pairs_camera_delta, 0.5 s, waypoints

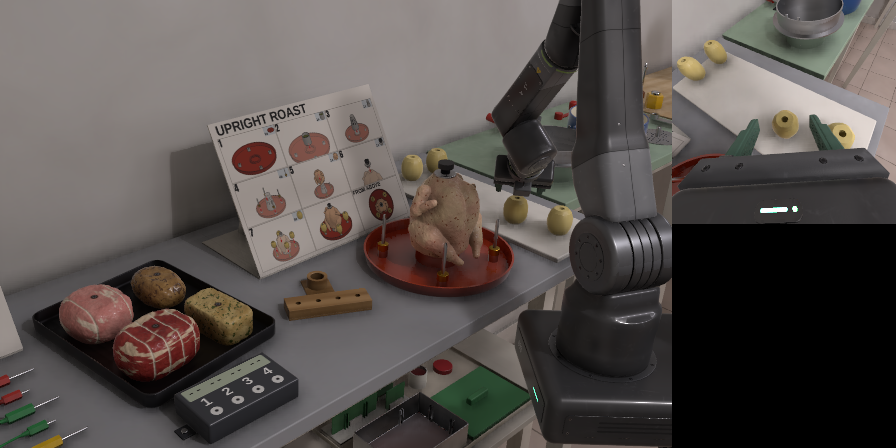R 381 -76 1648, 13 27 95, 98 11 -16, 72. Camera 763, 2 -89 -45

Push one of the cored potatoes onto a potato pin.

position x=+3 y=+44 z=+52 rotation rx=-0.1 ry=+0.0 rz=-0.1
